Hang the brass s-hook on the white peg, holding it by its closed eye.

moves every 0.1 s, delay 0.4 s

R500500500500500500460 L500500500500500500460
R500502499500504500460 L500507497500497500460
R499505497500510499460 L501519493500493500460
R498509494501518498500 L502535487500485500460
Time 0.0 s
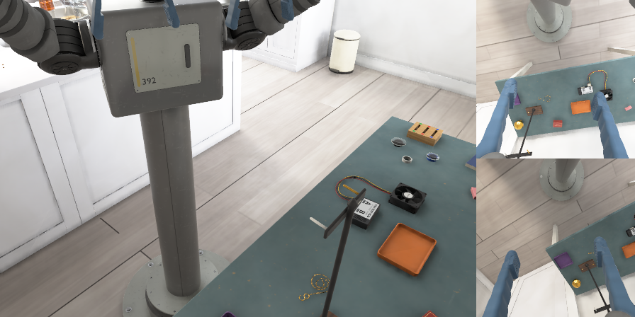C536 R454558424500600500587500549124e377522410 L512562456500600500587500549124e575530500

R496512491502526497460 L503548482500477500460
R496514490502531497462 L503556479500470500475
R496515489502533497500 L504559477500464500500
R496515490503532497500 L504558477500461500500
R497515490503531497500 L505555478499459500500
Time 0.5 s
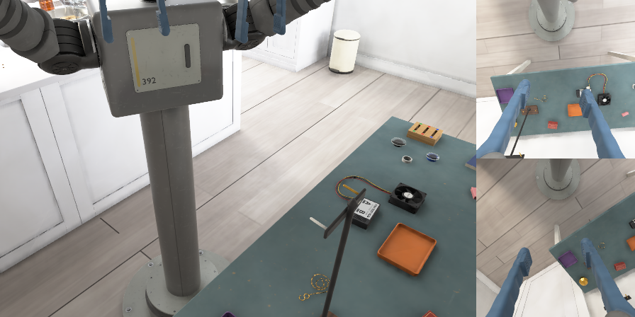C536 R454560423502600501593498536078e376523409 L512570453500600500581500559084e576533497

R497514491503530497500 L505552479499459500500
R498513491503529498500 L505549480499459500500
R498512492504528498500 L505546480499459500500
R498512492504527498500 L505544480499458500500
R499512493504526498500 L506542481499458500500
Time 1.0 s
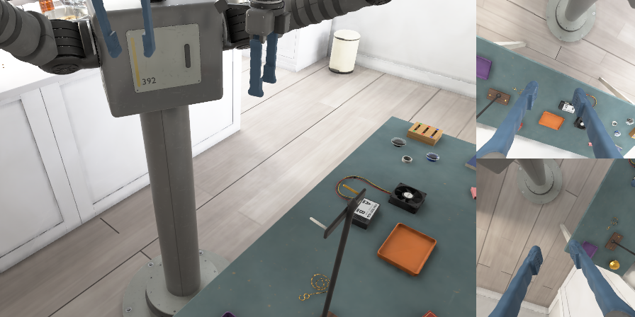C536 R452566418507600502599494487046e371530405 L514596443500600500537499593059e581547488

R499512493504526498500 L506540481499458500500
R499513493504526498500 L507540481500459500500
R499512492504526499500 L507539480500459500500
R499512492504526499500 L507538480499459500500
R500512493505526499500 L508538480499459500500
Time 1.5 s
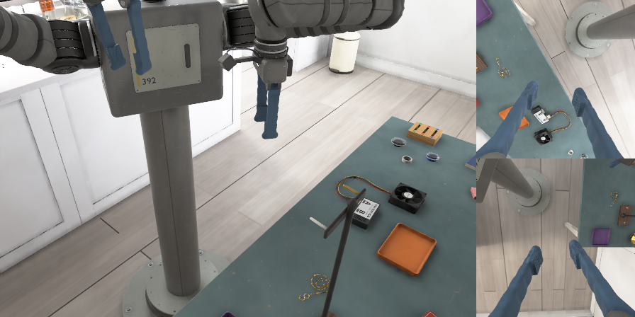C536 R451572415511599504585493447046e367536402 L516616434500600500474500597059e583560482

R500513493505526498500 L508538480499459500500
R500513493505527498500 L509538479499458500500
R500513492506528499500 L510538478499458500500
R500514492507529499500 L512539478500458500500
R501515492508532499500 L514540476500459499500
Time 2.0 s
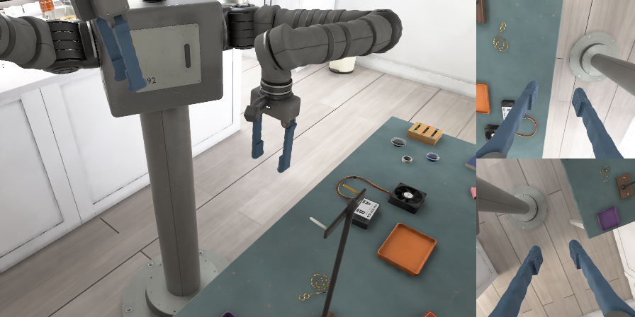C536 R451577412515599505557496418046e364542400 L519633426500600501422499563059e584572478

R501516492508534499500 L515542474499459499500
R502517491509536499500 L517542472499462499500
R503518490510538499500 L519543471499466500500
R503519490511539499500 L521542470499476500500
R503518491511540499500 L523540470499487500500
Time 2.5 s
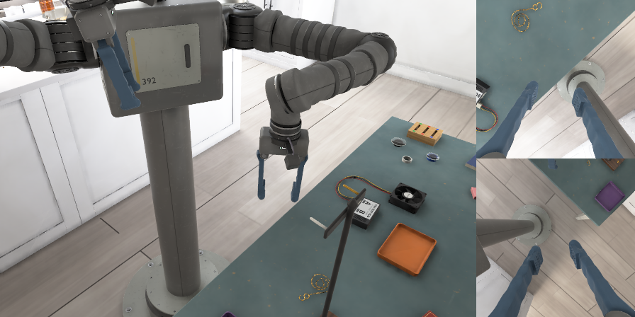C536 R451583408520598507515504401046e360549398 L524650416500600501400500503059e583585475

R504518491512540499500 L525537470
R504519491513539499500 L527534469499499499500
R505518492512536500500 L526530471
R504516493511532500500 L524524475
R504512495509525500500 L520517481
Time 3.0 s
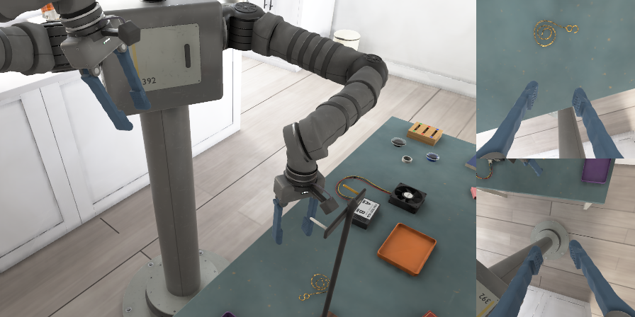C536 R452591404526596509458520411046e357557396 L533669403499600501407500464059e580598472

R503509496507518500500 L516512486
R502505498504511500500 L509507491
R501502499
hold
L501500500
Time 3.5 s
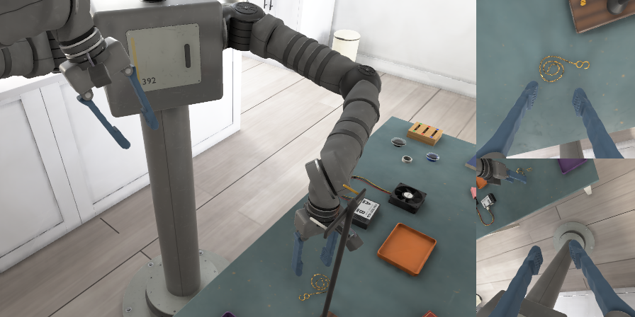C536 R454598401531594511422532446046e355564395 L544680392500600501407500464059e575603468

hold
hold
hold
L503507499
L506514499
L506517499500500501500
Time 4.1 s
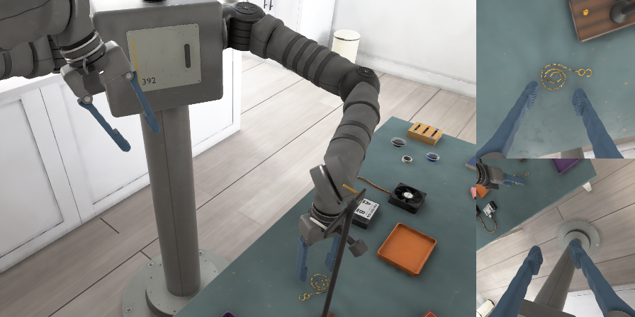C536 R454599400532594511419533452046e355565395 L546682390500600500407500464059e575604467

L504515499
L501511500
L500508500
hold
hold
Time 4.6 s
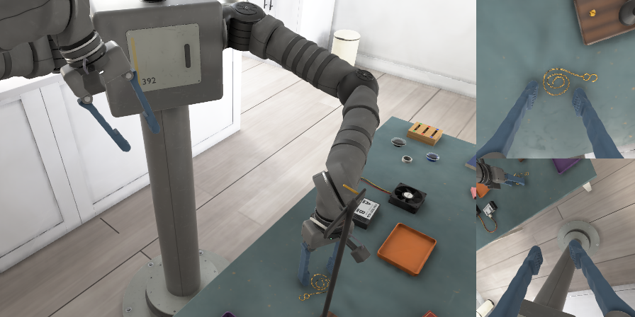C536 R454599400532594511419533452046e355565395 L548686390500600500407500464059e574606467

L500507500499500500490
L500507500499500500490
L500507500500500500490
hold
L499507500500500500490
L499507500500500500490
Re498497501 L501507501500500501490
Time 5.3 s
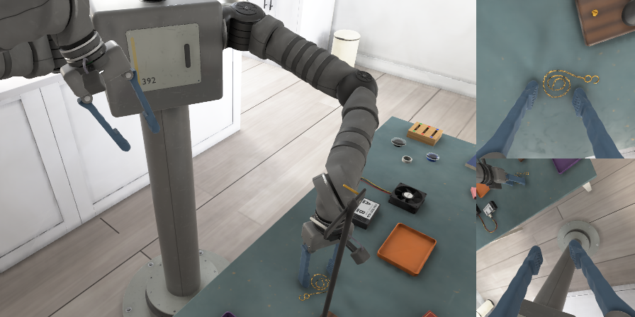C536 R454599401532594511419533452046e355565395 L548687390500600500407500464059e574607467

L501507501500500500490
L501506501500500500465
hold
hold
hold
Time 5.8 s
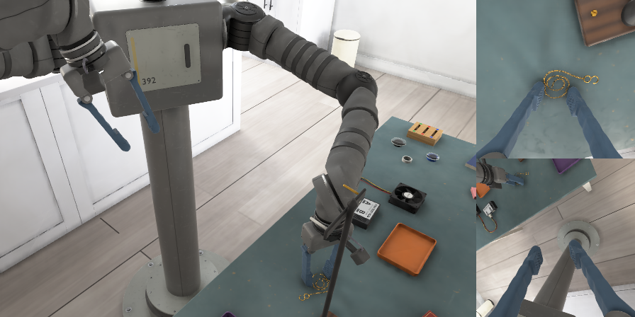C536 R454599400532594511419533452046e355565395 L547687390500600500407500464035e574607467

R501501499501501500500
R505505498501502499500 L499500501
R510510496502504498500 L497497502
R518517494504507497500 L494491505
R526523493507511496500 L491485508
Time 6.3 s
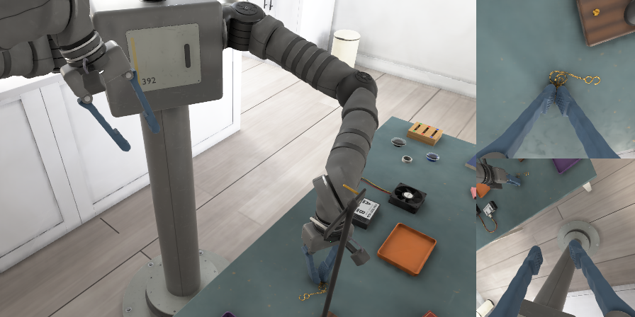C536 R454599400532594511419533452046e354565395 L548688390500600500407500464001e574607467

R535530491510516493500 L487479512
R542535490513520491500 L483475515e508492508
R545537489517524489500 L481470517
R546537489521527488500 L482467517
R545535491524529488500 L483464515
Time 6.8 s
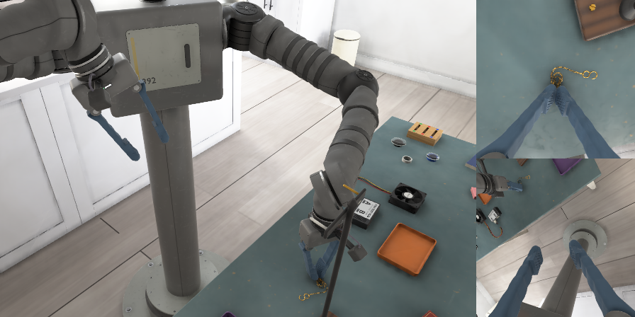C536 R460604399536592513416538461046e357569393 L546685391500600500407500464000e575606468

R543532492526529488500 L485462513
R540530493528527488500 L490459510
R538527493529526488500 L493457508
R536525495531524489500 L496454505
R536523496532522489500 L498451503
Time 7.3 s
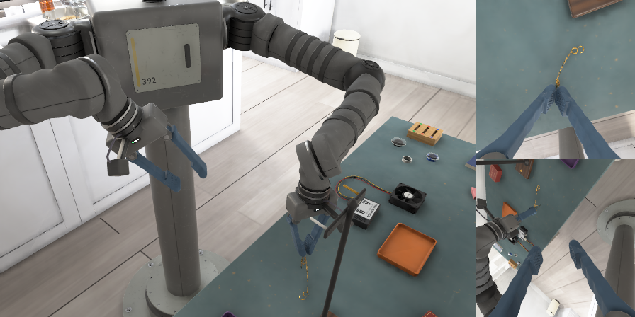C536 R479620394555581521417555504046e363586389 L538672398500600499407500464000e579600471

R535522497534521489500 L500447501
R534521497534519489500 L503444499
R532520498534516489500 L505442497
R531518499533513489500 L506440496
R530517500532511489500 L505440496
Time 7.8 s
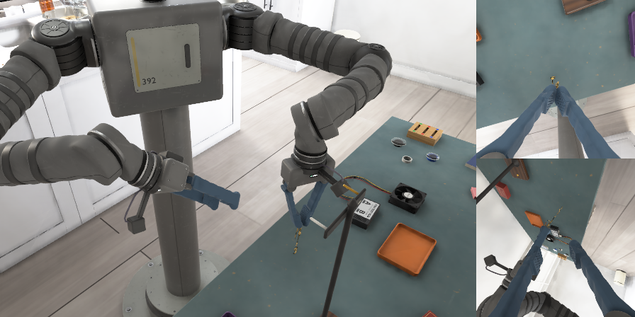C536 R496632392575560528437552558046e367608391 L535653401500600499407500464000e580590472

R529515501530509489500 L505439496
R528514502525506489500 L505440496
R528513504520504488500 L504441497
R525511504513502488500 L503447498
R522509505508501489500 L502455499
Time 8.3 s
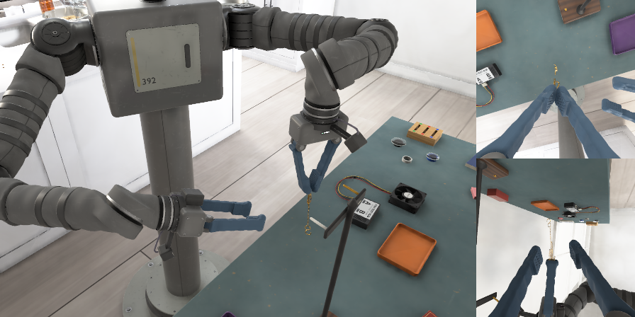C536 R511641391589531532460520590046e374629398 L537627400500600500407500464000e580574471

R517506504504501492500 L501466499
R513504504502501494500 L501476500
L500486500
R503502501
hold
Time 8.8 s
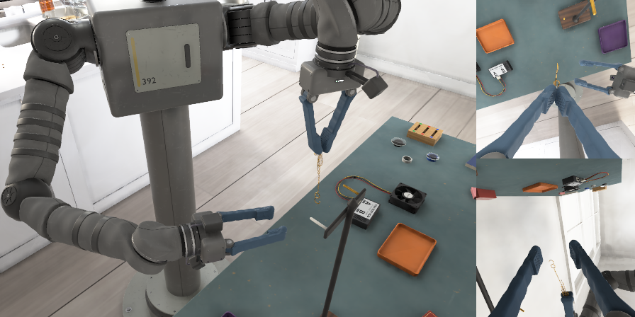C536 R522646393594506533467500594046e386645408 L539602399500600500407500464000e576558471

hold
hold
hold
hold
hold
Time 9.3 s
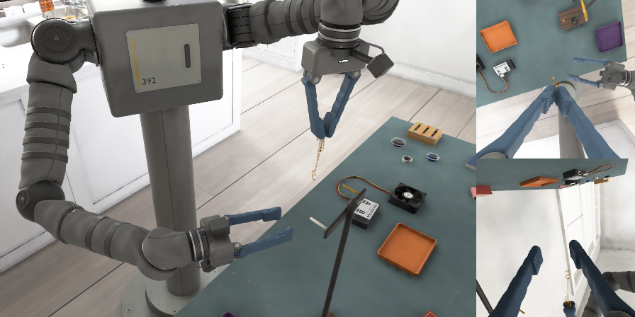C536 R526647394595500533467500595046e390649411 L539596399500600500407500464000e574554471

hold
hold
hold
hold
hold
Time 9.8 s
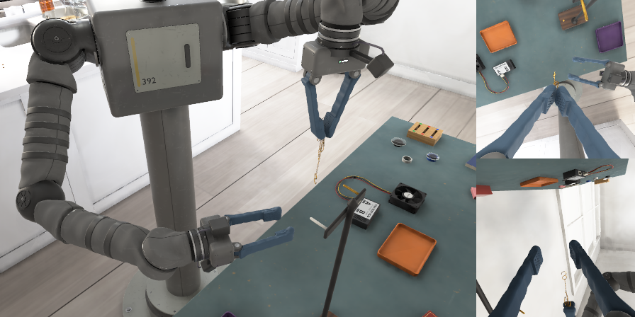C536 R526647394595500532468500595046e390649411 L539596399500600500407500464000e574554471

hold
hold
R500498500500500500473
R502490501
R503479501
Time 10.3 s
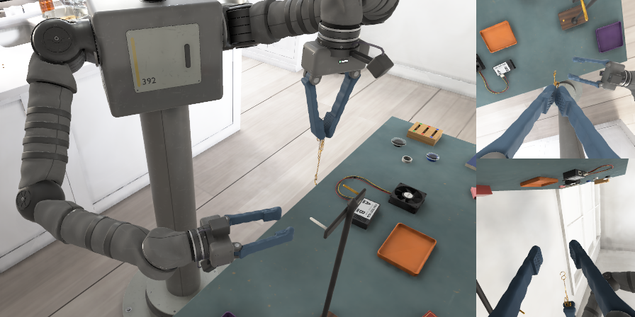C536 R526647394595500532468500595046e390649411 L539596399500600500407500464000e574554471

R505469502500499500500
R506463503
R508460503
R509459504
R511459504
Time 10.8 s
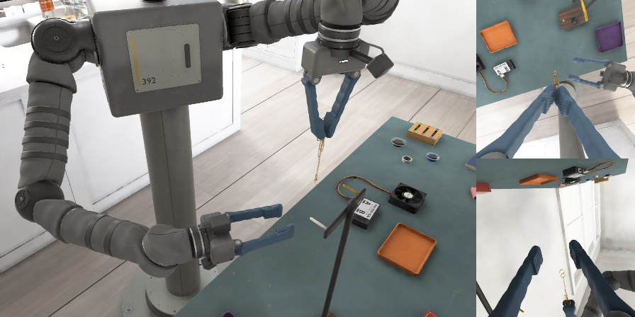C536 R526644394595500532468500595046e390648410 L539596399500600500407500464000e574554471

R514461506
R516469507
R518479507
R516488506
R515495505
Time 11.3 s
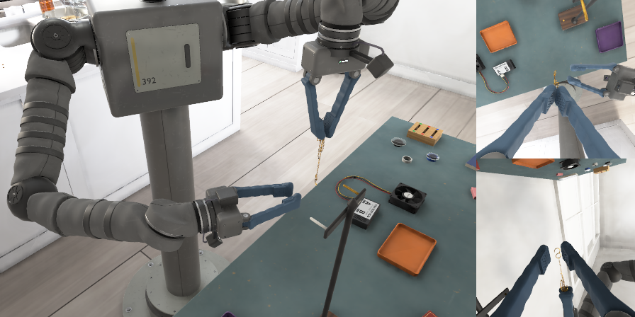C536 R530627395594500533467500594019e391640404 L539596399500600500407500464000e574554471

R512499503
R510500502
R507500500
R505500498
R504500497
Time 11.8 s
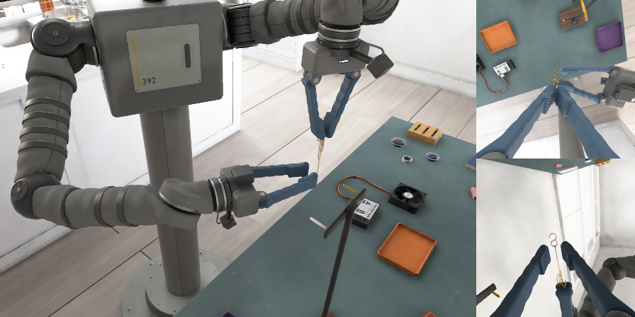C536 R537618398594500533467500594019e397635400 L539596399500600500407500464000e574554471

R504500497
R503500497
R502500497
hold
hold
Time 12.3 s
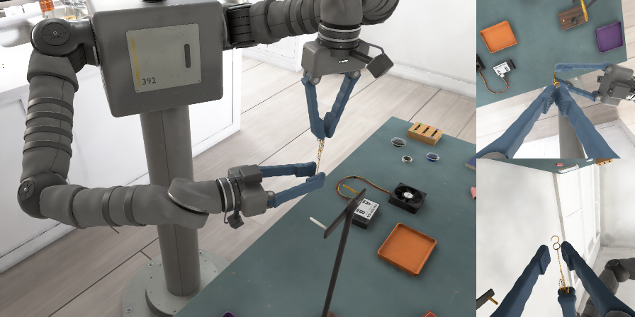C536 R540618398594500533467500594019e400635400 L539596399500600500407500464000e574554471

hold
hold
hold
hold
hold
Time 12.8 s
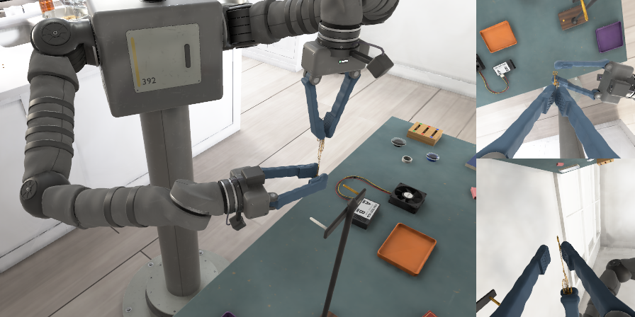C536 R541618397594500533467500594019e401634400 L539596399500600500407500464000e574554471

hold
hold
hold
hold
hold
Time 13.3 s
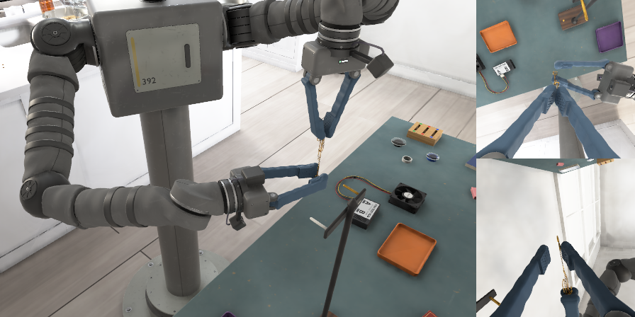C536 R541618397594500533467500594019e401634400 L539596399500600500407500464000e574554471

R500500500500499500481
hold
hold
hold
hold
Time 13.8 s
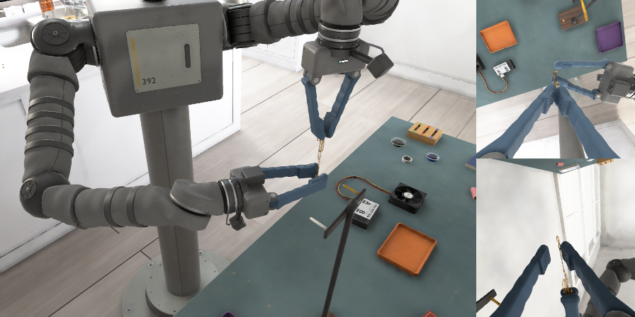C536 R541618397594500533467500594019e401634400 L539596399500600500407500464000e574554471

hold
hold
hold
hold
hold
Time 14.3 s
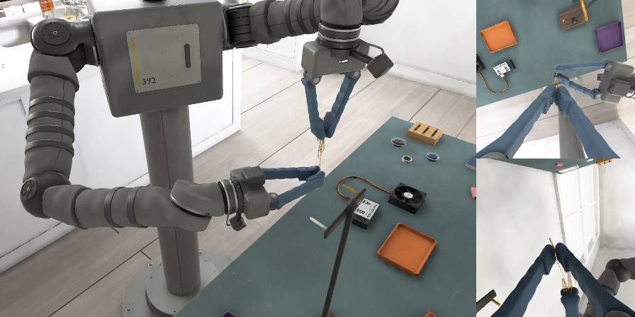C536 R541618397594500534466500594001e402634400 L539596399500600500407500464000e574554471

hold
hold
hold
hold
hold
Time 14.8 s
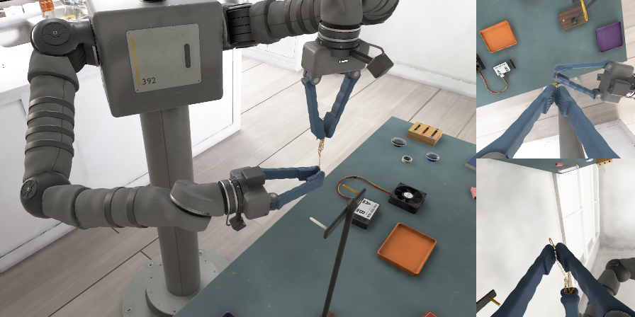C536 R541618397594500534466500594001e402634400 L539596399500600500407500464000e574554471

hold
hold
hold
hold
hold
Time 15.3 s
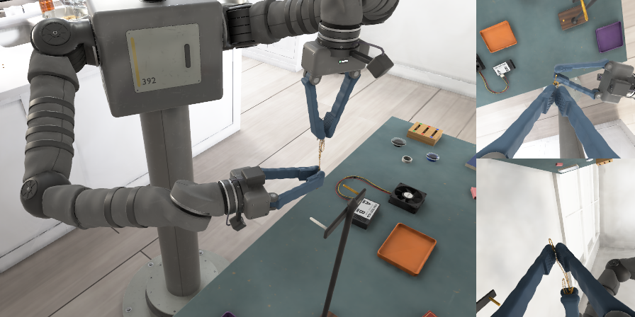C536 R541618397594500534466500594001e402634400 L539596399500600500407500464000e574554471

R501500500
hold
hold
hold
hold
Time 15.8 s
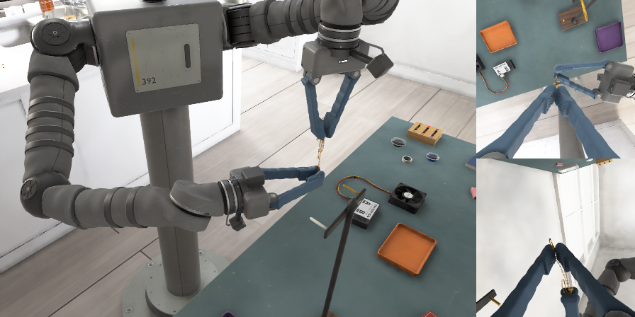C536 R541618397594500534466500594001e402634400 L539596399500600500407500464000e574554471

hold
hold
hold
hold
hold
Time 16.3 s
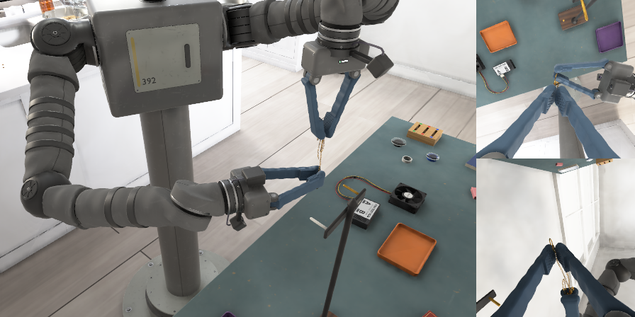C536 R541618397594500534466500594001e402634400 L539596399500600500407500464000e574554471

hold
hold
hold
hold
hold
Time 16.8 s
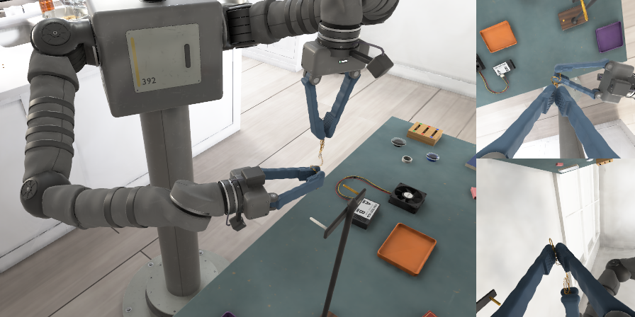C536 R541618397594500534466500594001e402634400 L539596399500600500407500464000e574554471

hold
hold
hold
hold
hold
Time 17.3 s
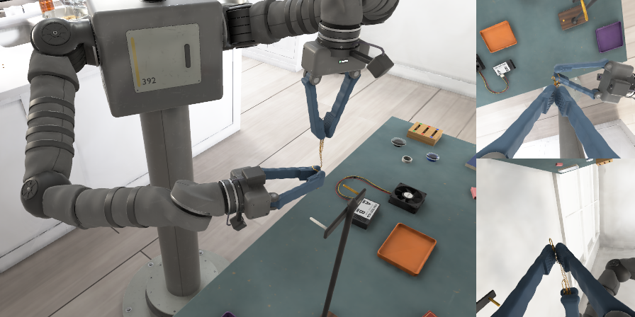C536 R541618397594500534466500594001e402634400 L539596399500600500407500464000e574554471

hold
hold
hold
hold
hold
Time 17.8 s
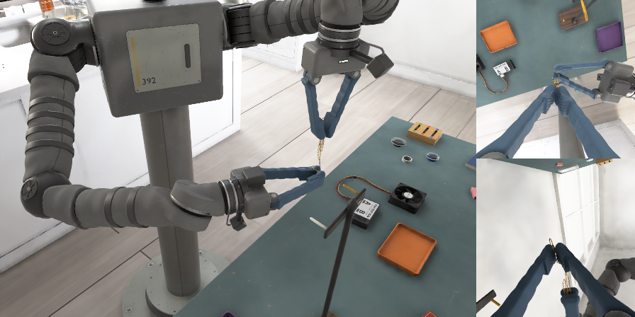C536 R541618397594500534466500594001e402634400 L539596399500600500407500464000e574554471

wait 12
R500498499492501498500 L501500502
R499496499484501496500 L502500504
R497492497473501493500 L502500506499500500500
R495491494465500491500 L501500506498500501500
R492490490460499491500 L499501503497500502500e507509505
R491490488458497491500 L497501500496500503500e507512504
R488490486458497492500 L494502496495500503500
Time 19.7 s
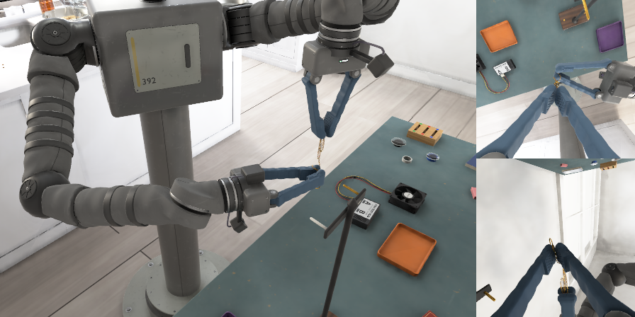C536 R541617397594501533467512594001e402634400 L539596400500600500407500464000e574554471

R486490483458496492500 L492503494493500503500
R485491481459495493500 L490504490492500504500
R484492479459494493500 L488504488492500504500
R483493477459493493500 L487505485491500505500
R482493476458492493500 L486506484491500505500
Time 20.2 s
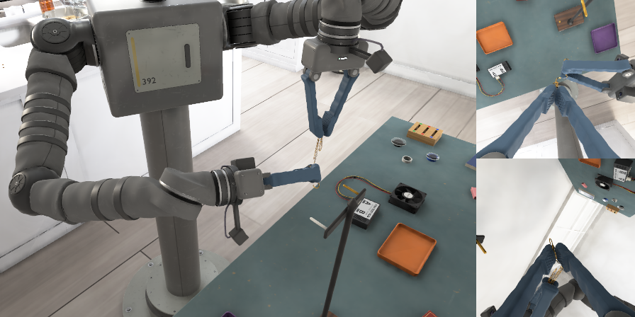C536 R537613392594509533470568567001e399629396 L538596400497600494407495464000e577557473

R483492475458491493500 L486507482490500505500
R483494474459491493500 L486508481490500505500
R483494474459490492500 L486509479490500505500
R484495474459489492500 L487510479490500505500
R486495474460488492500 L488510478491500505500
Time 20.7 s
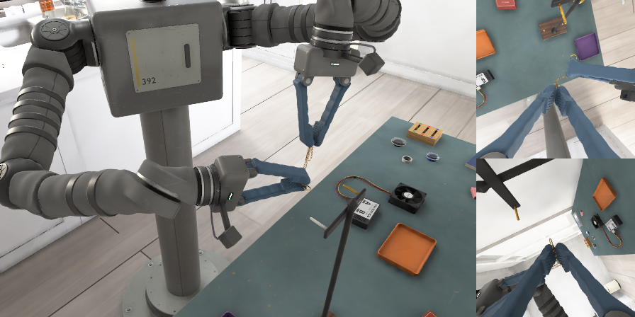C536 R530609382592519533476597510001e396621392 L533598394490598481408484465000e579564473

R487495474460487492500 L489511478491500505500
R489496475460486491500 L490512478491500505500
R490497475460486490500 L492514479491500504500
R493497477461486489500 L495514479492500504500
R496497478463486488500 L497515480493500503500
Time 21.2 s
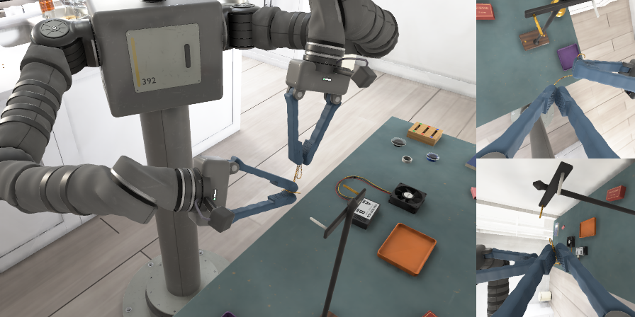C536 R522607371590529533491585449001e394612389 L527602385483593467409473469000e580573471

R499497481467487488500 L500515482495500503500
R502498484473489490500 L502515485
R504499486483494494500 L505516487
R506500489492497497500 L506515489499500500500
R505500493 L505511493
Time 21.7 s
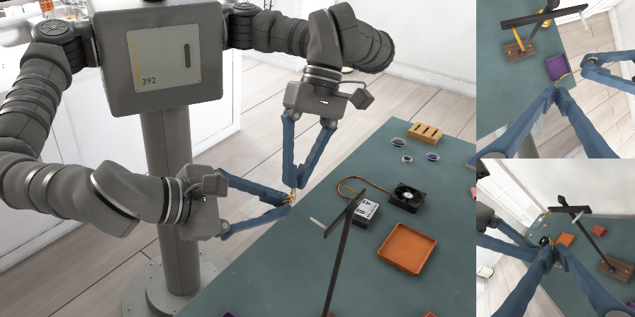C536 R519605360588534533517541411001e397606387 L524609376478588457411464472000e579582469

hold
hold
hold
hold
hold
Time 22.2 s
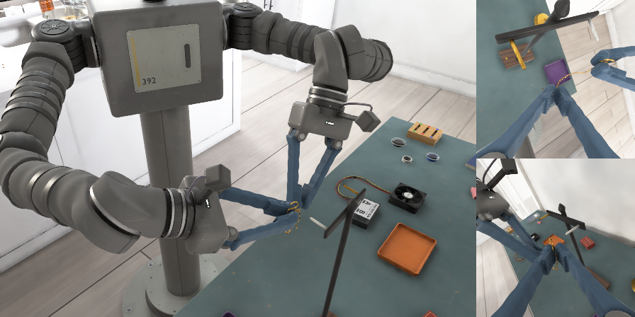C536 R521605355588534533527522406001e402602387 L526615371477586455411463473000e578587468

hold
hold
hold
hold
hold
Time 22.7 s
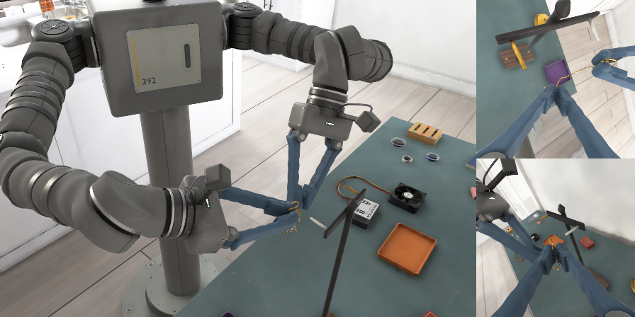C536 R521605355588534533527522406001e402602387 L526615371477586455411463473000e579587469

hold
hold
hold
hold
hold
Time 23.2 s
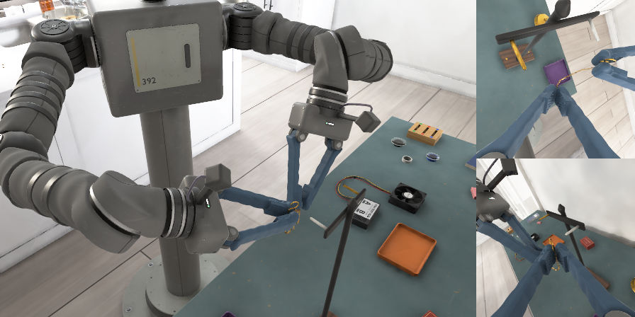C536 R521605355588534533527522406001e402602387 L526615371477586455411463473000e579587469

hold
hold
hold
hold
hold
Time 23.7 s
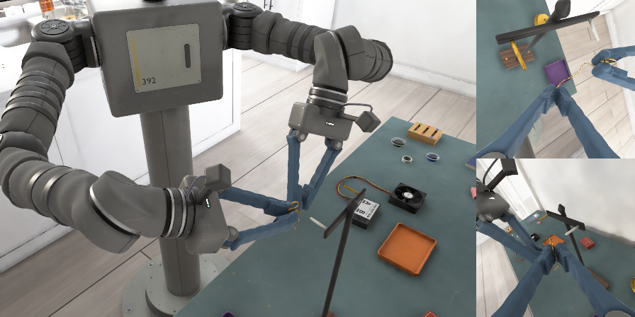C536 R521605355588534533527522406001e402602387 L526615371477586455411463473000e579587469

hold
hold
hold
hold
hold
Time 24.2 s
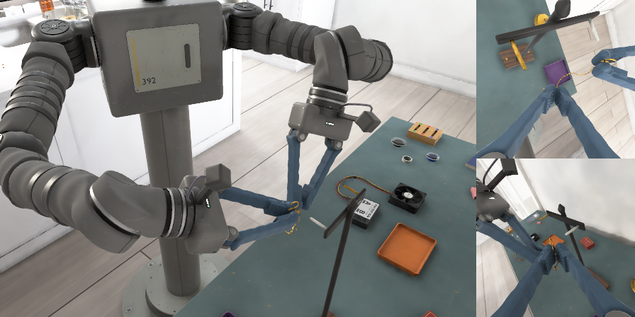C536 R521605355588534533527522406001e402602387 L526615371477586455411463473000e579587469

hold
hold
hold
hold
hold
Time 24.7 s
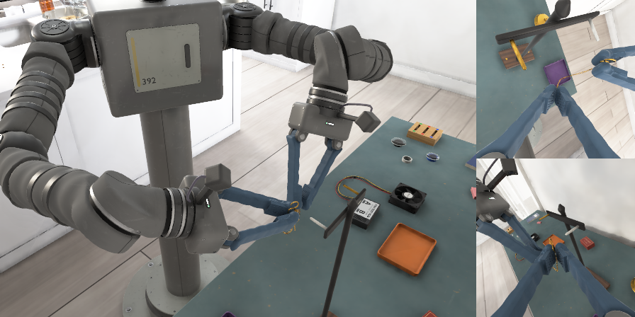C536 R521605355588534533527522406001e402602387 L526615371477586455411463473000e579587469

hold
hold
hold
hold
hold
